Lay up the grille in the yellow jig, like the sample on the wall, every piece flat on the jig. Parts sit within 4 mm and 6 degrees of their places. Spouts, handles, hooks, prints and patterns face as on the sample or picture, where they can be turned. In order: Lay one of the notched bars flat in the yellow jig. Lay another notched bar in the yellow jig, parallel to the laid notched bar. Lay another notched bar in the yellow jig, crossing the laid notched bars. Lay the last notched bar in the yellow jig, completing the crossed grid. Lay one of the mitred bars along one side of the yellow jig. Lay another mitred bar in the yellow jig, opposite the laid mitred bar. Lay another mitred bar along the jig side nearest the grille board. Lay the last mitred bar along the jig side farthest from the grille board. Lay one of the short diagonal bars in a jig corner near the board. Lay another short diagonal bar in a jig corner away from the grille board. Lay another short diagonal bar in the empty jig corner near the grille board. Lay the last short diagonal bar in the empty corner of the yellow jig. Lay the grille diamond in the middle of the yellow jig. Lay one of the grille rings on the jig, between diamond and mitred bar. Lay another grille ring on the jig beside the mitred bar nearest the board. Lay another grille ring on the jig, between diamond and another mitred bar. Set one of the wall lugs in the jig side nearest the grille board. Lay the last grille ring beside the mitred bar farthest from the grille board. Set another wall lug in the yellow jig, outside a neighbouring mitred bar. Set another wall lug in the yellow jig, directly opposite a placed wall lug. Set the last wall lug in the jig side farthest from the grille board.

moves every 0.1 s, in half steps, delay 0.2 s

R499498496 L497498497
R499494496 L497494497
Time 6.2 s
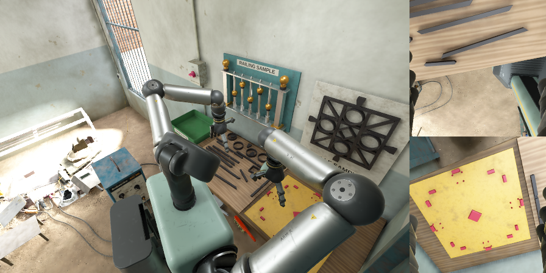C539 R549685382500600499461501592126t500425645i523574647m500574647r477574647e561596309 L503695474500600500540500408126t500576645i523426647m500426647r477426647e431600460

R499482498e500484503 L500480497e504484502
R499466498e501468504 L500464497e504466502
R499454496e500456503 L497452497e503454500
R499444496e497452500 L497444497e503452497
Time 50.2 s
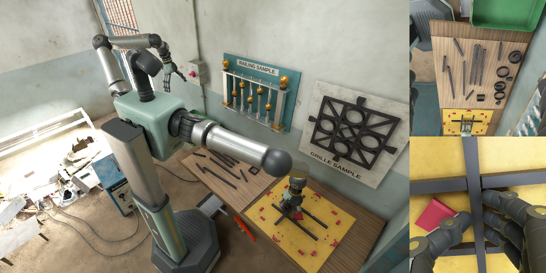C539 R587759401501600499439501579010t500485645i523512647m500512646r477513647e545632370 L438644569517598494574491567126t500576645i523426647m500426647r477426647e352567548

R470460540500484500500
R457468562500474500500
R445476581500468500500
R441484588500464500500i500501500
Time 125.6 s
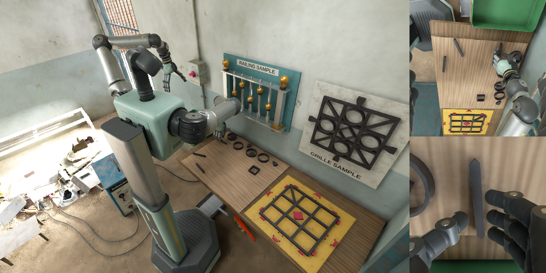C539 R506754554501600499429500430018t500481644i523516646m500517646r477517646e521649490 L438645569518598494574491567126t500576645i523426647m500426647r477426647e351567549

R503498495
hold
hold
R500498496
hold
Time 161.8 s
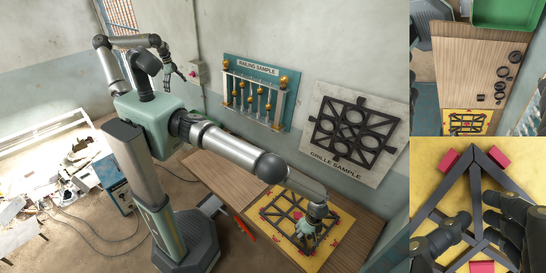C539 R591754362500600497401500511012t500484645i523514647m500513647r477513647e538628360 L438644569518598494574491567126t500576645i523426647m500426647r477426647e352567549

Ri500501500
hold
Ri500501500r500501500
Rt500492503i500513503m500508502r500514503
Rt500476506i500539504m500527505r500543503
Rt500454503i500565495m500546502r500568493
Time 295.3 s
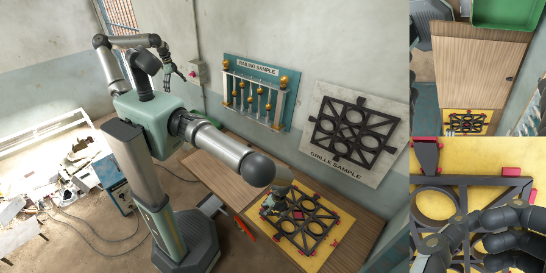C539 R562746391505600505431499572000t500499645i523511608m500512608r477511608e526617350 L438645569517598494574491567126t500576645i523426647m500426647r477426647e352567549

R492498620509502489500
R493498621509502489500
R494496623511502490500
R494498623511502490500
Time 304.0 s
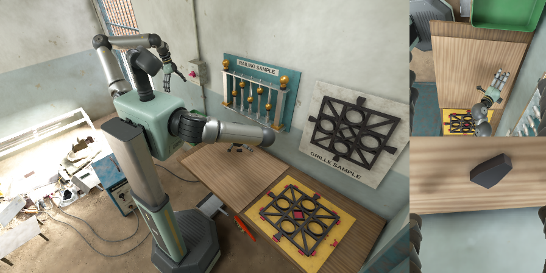C539 R543752524547579539435501576126t500427646i523600632m500573647r477597634e553660437 L438645569518598494574491567126t500576645i523426647m500426647r477426647e352567549

R497490498495510504500t500507499m500492500
R494488499491520511500t500510499m500490500
R493488500489528517500t500510499m500489499
R493488500486538522500t500509500m500489500e472520560
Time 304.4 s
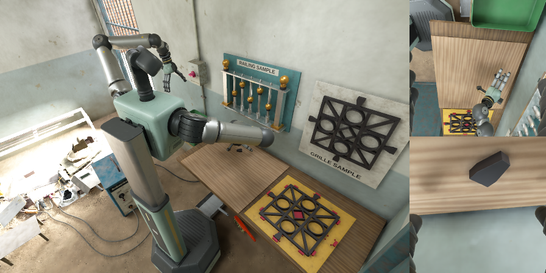C539 R543751524547581535439501579119t500431646i523603629m500567647r477602629e552662438 L438645569518598494574491567126t500576645i523426647m500426647r477426647e352567549

R489490498485546528500t500507500m500489500e476494577
R487492499484550533500t500506500m500489500e487466574
R488494500488552535500t500506500m500489500e496450563
R489498498492552535500t500507500m500488500e501450543
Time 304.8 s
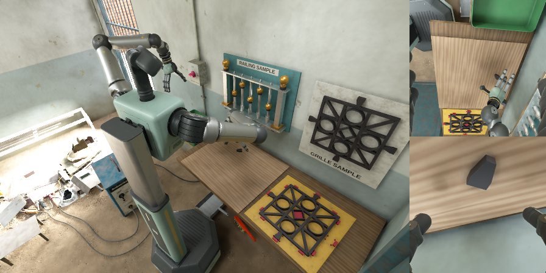C539 R540749523538591514465500593096t500441645i523603629m500554647r477602629e547665449 L438645569518598494574491567126t500576645i523426647m500426647r477426647e352567549

R490502496496550537500t500508500m500488500e505458526
R490504496498546534500t500509500m500488500e507464511
R493506496501540529500t500509500m500489500e508474503
R495510497503530521500t500509499m500495500e508484495
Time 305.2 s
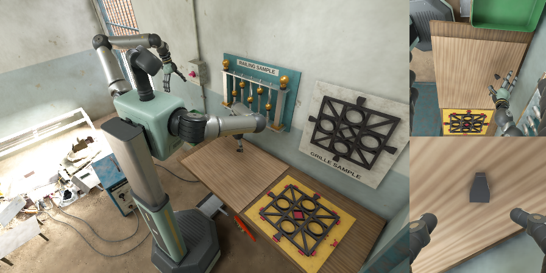C539 R538750523516599499502501600075t500448645i523603629m500540647r477602629e547655458 L438645569518598494574491567126t500576645i523426647m500426647r477426647e351567549

R497514498504522517500t500509499m500495500e505496492
R497518498t500509500
R499516497501504503500t500509500
R499510497t500501500
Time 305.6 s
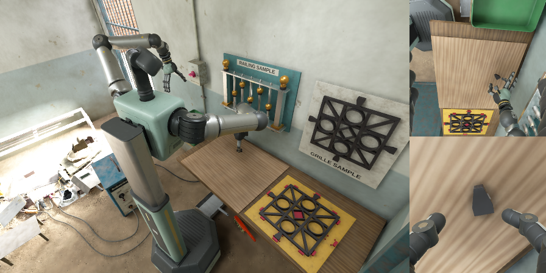C539 R537752523501600498523501597058t500457645i523603629m500533647r477602629e549652458 L438645569518598494574491567126t500576645i523426647m500426647r477426647e351567549

Rt500504499i500499501m500492498r500499501
Rt500501500i500500499m500499500r500501500
Rt500505500m500501500
R499500497t500502500m500503500
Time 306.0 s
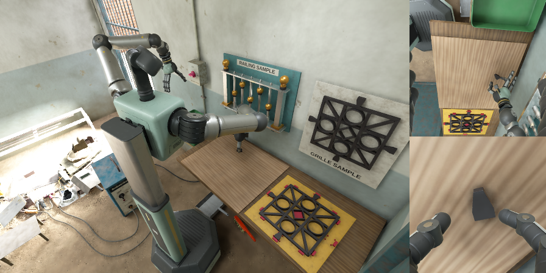C539 R537754523501600498523502597048t500462645i523602629m500528646r477602629e548653457 L438645569518598494574491567126t500576645i523426647m500426647r477426647e351567549

R499506497t500506499i500501499m500493498r500498502
R501514498t500501500i500503497m500501500r500500499
R501520498t500501500m500500501
R499520497t500501500i500503498m500505501
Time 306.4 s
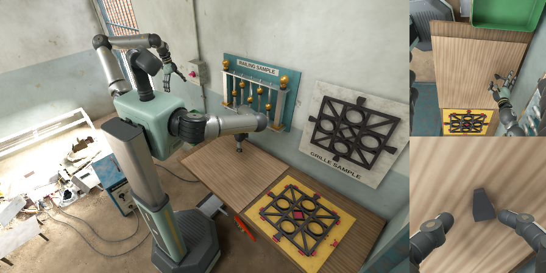C539 R537756522501600498523502597043t500466644i523599633m500527645r477602630e548653457 L438645569518598494574491567126t500576645i523426647m500426647r477426647e351567549

R499516497r500504496
R499512497t500501500i500504496r500504496
Rr500504496
Ri500502498
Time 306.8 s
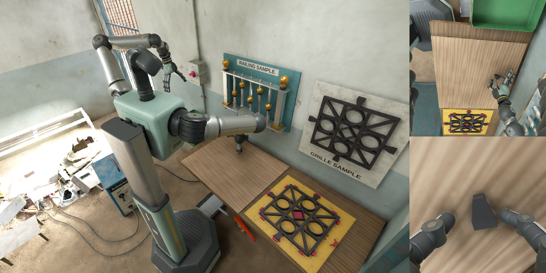C539 R537760523501600498523502597046t500467644i523600631m500531646r477599632e547655458 L438645569518598494574491567126t500576645i523426647m500426647r477426647e351567549

hold
R501498498
Rm500499500r500504496
Rt500504500m500496500
R499500497
Rt500504500m500495500
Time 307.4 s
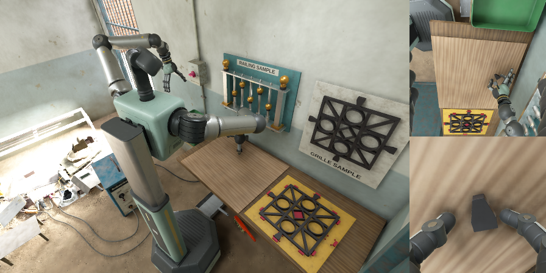C539 R537760523501600498523501597046t500467644i523603629m500531646r477598633e547656458 L438645569518598494574491567126t500576645i523426647m500426647r477426647e351567549

Rt500504500m500496500
Rt500504500m500496500
Rt500504500m500496500
Rt500504500m500496500
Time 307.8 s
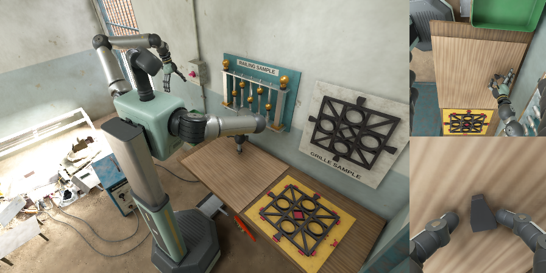C539 R537760522501600498523501597037t500471645i523603629m500526646r477598633e547656458 L438645569518598494574491567126t500576645i523426647m500426647r477426647e351567549

Rt500504500m500495500
Rt500504500
Rt500504500m500495500
Rt500504500m500495500
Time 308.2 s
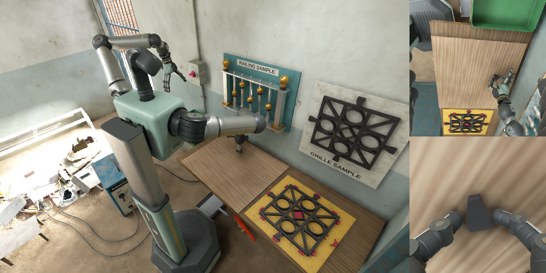C539 R537760522501600498523501597028t500476644i523603629m500522646r477598633e547656458 L438645569518598494574491567126t500576645i523426647m500426647r477426647e351567549

Rt500499500m500499500
Rt500504499i500498502m500492497r500503497
Rt500510496i500494505m500483493r500501500
Rt500516494m500477490r500497502
R498492499i500494505r500495504
R498482499i500494505r500494505
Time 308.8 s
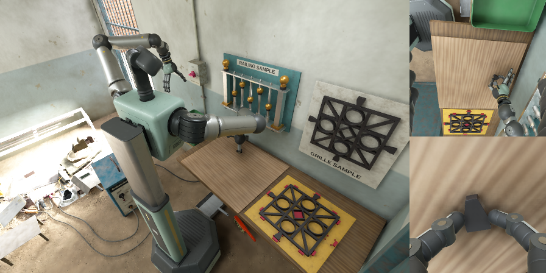C539 R537760522501600498523501597023t500478645i523601630m500518646r477598634e547656458 L438645569518598494574491567126t500576645i523426647m500426647r477426647e351567549

R499472497t500515495i500494505r500493505
R500464496502502501500i500493505m500478491
R509462478500504500500i500493504
R521466454500506500500i500494504r500496502
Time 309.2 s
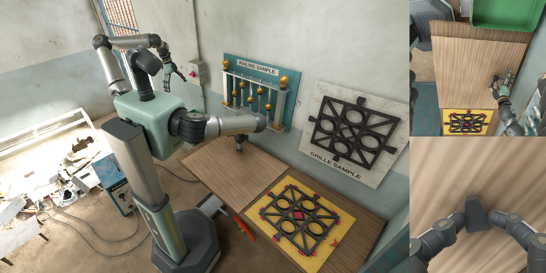C539 R537757522501600498523501597021t500479644i523594636m500518646r477592638e548655457 L438645569518598494574491567126t500576645i523426647m500426647r477426647e351567549

R538472427500510500500i500494503r500496502
R550478404500514500500i500494503r500496502e536480412
R556486391500514500500i500496502r500495503e533480398
R557492389500514500500i500495502r500495502e524482393
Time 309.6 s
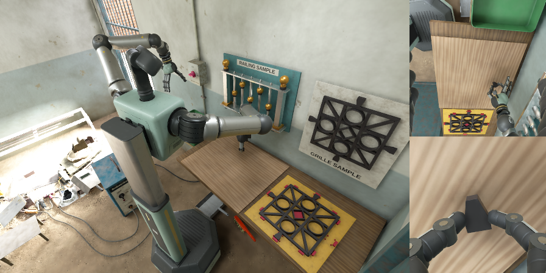C539 R541751514501600499528501596021t500479644i523587641m500518646r477586641e553651447 L438645569518598493574491567126t500576645i523426647m500426647r477426647e351567549

R558498388500516500500e516484395
R557498389500516500500i500496502r500497501e508482399
R555500388499516502500i500497501r500497501e502482402
R556498387499516502500e495480405
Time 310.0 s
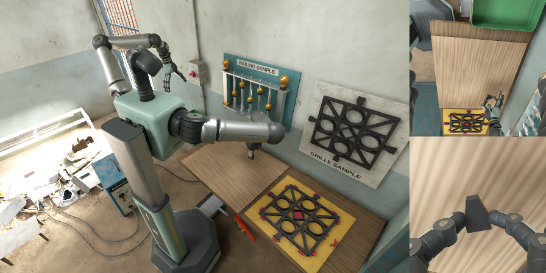C539 R554749490501600499538501592021t500479644i523580644m500518646r477581644e559647424 L438644569518598494574491567126t500576645i523426647m500426647r477426647e351567549

R558498388500516500500e490478409
R557498389500516500500
R558500388498516499500
R557498389498514499500
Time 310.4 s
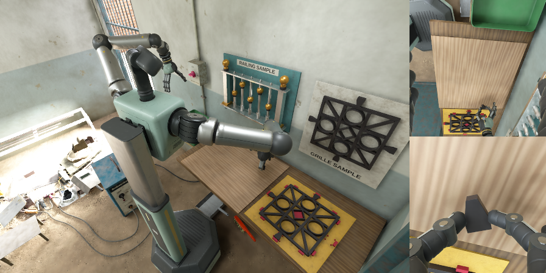C539 R566749466500600499549501587021t500479644i523577645m500518646r477578645e558642402 L438644569518598494574491567126t500576645i523426647m500426647r477426647e351567549

R558498388500514500500
R556498391500516500500
R557498389501516498500
R557498389501516498500
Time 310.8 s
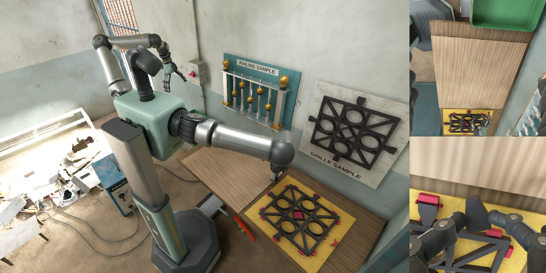C539 R579749442500600498559502581021t500479644i523577645m500518646r477578645e554638386 L438644569518598494574491567126t500576645i523426647m500426647r477426647e352567549

R557498389498516499500
R557498389498516499500
R558496388500516500500
R555498388500514500500
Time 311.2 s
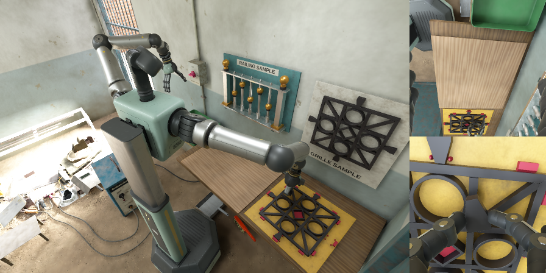C539 R592749418500600498568502573021t500479644i523577645m500518646r477578645e549634376 L438644569518598494574491567126t500576645i523426647m500426647r477426647e352567549

R555498388498516499500
R554498390498516499500
R556500391501516498500
R556504391501516498500
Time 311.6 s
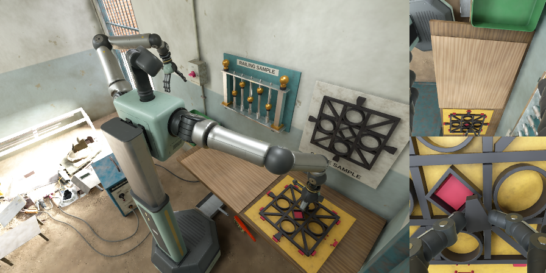C539 R604749394499600498576502565021t500479644i523577645m500518646r477578645e548633374 L438644569518598494574491567126t500576645i523426647m500426647r477426647e352567549

R548510400498514499500e525548558
R539514414497512501500e526564580
R534514434498510499500e517576579
R526514455499506497500e499582558
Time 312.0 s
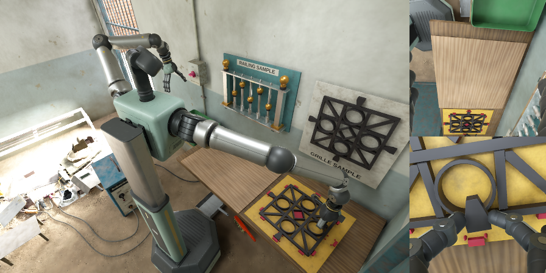C539 R616751371499600499583502556021t500479644i523577645m500518646r477578645e551640381 L438644569518598494574491567126t500576645i523426647m500426647r477426647e352567549

R511518471
R500520488
R497512498498502499500
hold
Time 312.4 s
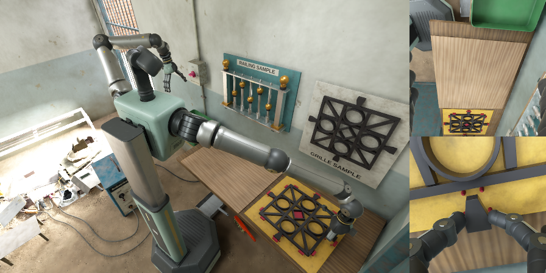C539 R622755361499600498585502552021t500479644i523577645m500518646r477578645e552656394 L438645569517598494574491567126t500576645i523426647m500426647r477426647e352567549

R497498501
hold
hold
R496496500503500499500
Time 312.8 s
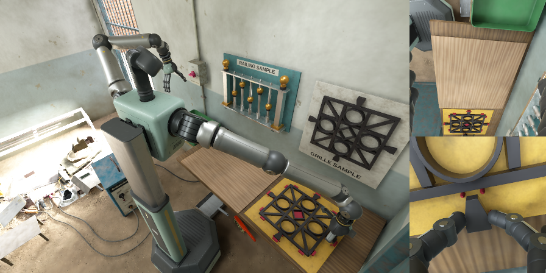C539 R622757361499600498586502551021t500479644i523577645m500518646r477578645e551658394 L438644569518598494574491567126t500576645i523426647m500426647r477426647e352567549

R496498500504500500500e498496492
R494500499e499494490
R494502501e501494494
R496502502501500498500e501498498
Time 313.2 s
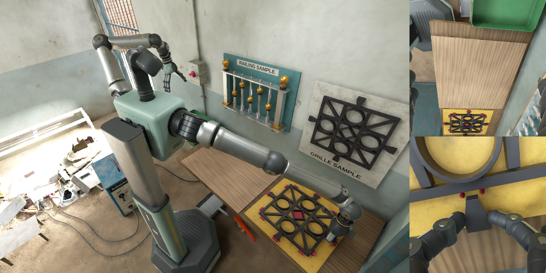C539 R622757361499600499586501551021t500479644i523577645m500518646r477578645e551658393 L438644569517598494574491567126t500576645i523426647m500426647r477426647e352567549

R496502502
R494502501
R494502501
R496502500
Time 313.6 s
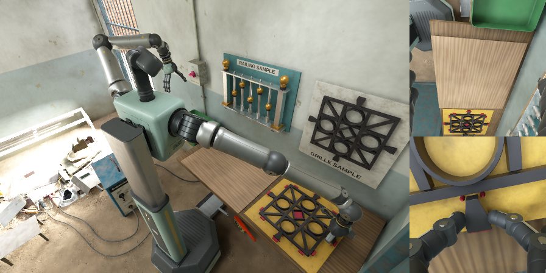C539 R622758361499600500586501551021t500479644i523577645m500518646r477578645e551657392 L438644569517598494574491567126t500576645i523426647m500426647r477426647e352567549

R496504500
R496506500
R497508498
hold
